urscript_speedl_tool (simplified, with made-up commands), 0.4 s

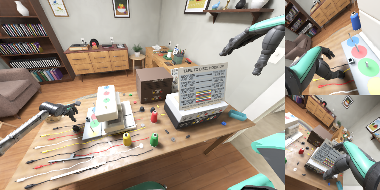R 312 111 304, -3 99 14, -27 -14 95, 96, tips 15 -12 123, 21 106 124, 4 106 125, -13 107 122, -28 104 102. L -455 540 400, 1 100 0, 44 0 -90, 54, tips 15 -12 124, 24 -81 126, 6 -81 125, -10 -40 66, -21 -39 60. Base. Head -15 38. Camera 657, 1 65 76, 100 -1 0

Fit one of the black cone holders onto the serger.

right: speedl(in_tool([0.000, 0.000, 0.000, 0.00, 0.00, 0.00]), a=5)
right: rq_move(0)
right: set_thumb([0.000, 0.000, 0.000])
right: set_index([0.000, 0.000, 0.000])
right: set_middle([0.000, 0.000, 0.000])
right: set_ring([0.000, 0.000, 0.000])
right: set_little([0.000, 0.000, 0.000])
left: speedl(in_tool([-0.052, 0.026, 0.061, 0.00, 0.00, -0.01]), a=5)
left: rq_move(112)
left: set_thumb([0.000, 0.000, 0.000])
left: set_index([0.000, 0.000, 0.000])
left: set_middle([0.000, 0.000, 0.000])
left: set_ring([0.000, 0.000, 0.000])
left: set_little([0.000, 0.000, 0.000])
set_base([0.000, 0.000, 0.000])
set_head([0.00, 0.00])
